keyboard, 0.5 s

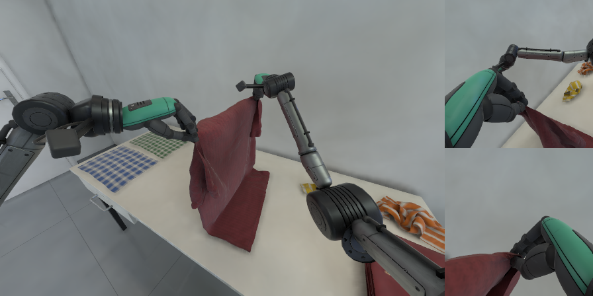R 140 163 642, 0 76 65, -1 -65 76, 0, tips 14 34 123, 21 47 125, 3 47 125, -12 47 122, -28 49 109. L -72 170 298, 52 80 30, -69 60 -40, 0, tips 14 -47 123, 23 -51 125, 4 -51 126, -12 -47 122, -27 -49 109. Base. Head 0 32. Camera 1421, 0 55 83, 100 0 0

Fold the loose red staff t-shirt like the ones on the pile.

R> f20 w1 L> f19 w1
